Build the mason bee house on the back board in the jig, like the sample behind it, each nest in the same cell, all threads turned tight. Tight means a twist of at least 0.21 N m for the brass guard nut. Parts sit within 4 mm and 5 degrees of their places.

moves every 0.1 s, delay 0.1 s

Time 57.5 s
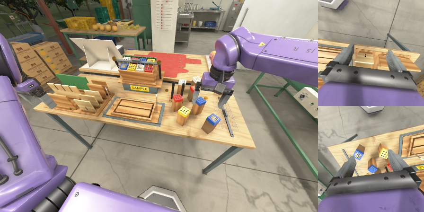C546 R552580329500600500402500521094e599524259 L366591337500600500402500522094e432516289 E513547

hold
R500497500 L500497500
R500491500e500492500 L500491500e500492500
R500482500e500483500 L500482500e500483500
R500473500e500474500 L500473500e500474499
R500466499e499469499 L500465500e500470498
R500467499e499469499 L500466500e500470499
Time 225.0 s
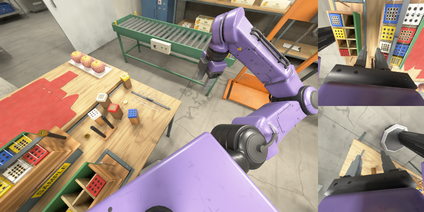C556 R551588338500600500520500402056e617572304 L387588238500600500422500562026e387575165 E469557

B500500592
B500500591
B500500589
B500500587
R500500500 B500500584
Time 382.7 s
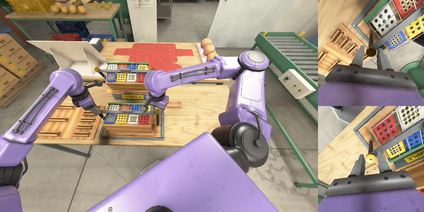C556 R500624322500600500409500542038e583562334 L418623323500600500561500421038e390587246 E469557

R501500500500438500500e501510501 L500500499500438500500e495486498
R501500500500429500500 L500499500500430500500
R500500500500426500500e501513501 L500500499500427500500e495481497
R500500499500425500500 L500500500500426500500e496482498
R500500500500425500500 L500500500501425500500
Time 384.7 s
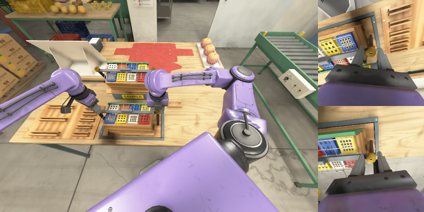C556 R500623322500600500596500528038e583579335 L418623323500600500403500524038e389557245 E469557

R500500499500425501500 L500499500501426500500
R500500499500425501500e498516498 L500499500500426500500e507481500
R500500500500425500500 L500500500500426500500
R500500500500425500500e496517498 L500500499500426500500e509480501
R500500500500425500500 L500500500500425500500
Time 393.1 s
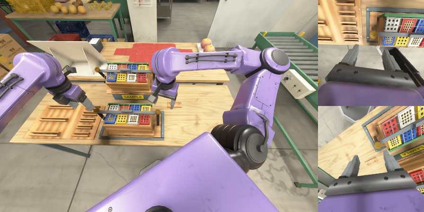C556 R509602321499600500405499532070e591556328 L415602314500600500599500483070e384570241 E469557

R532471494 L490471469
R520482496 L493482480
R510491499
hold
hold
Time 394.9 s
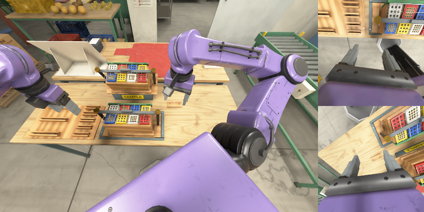C556 R520593319500600500405500532070e601557321 L411593305500600500599500483070e380563231 E469557

hold
hold
hold
hold
hold
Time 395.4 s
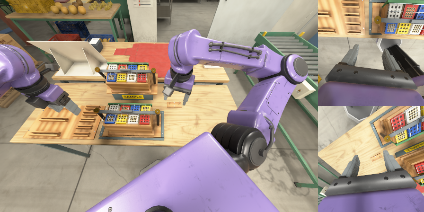C556 R520593319500600500405500532070e601557321 L411593305500600500599500483070e380563231 E469557

done
